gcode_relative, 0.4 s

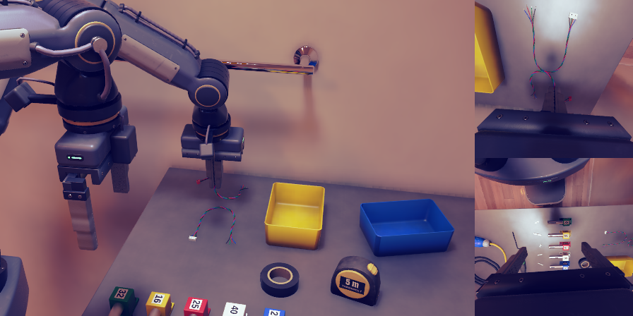R 371 74 232, 0 0 -100, 0 100 0, 110. L 442 441 49, 0 17 -99, -100 1 0, 1. Camera 610 -456 629, -12 86 -50, 99 14 0

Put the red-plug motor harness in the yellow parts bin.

T1 G91 G1 X-0.4 Y-0.7 Z0.2
T2 G91 G1 X23.5 Y-23.9 Z88.7 A-2.3 B-0.5 C3.5 S0.3
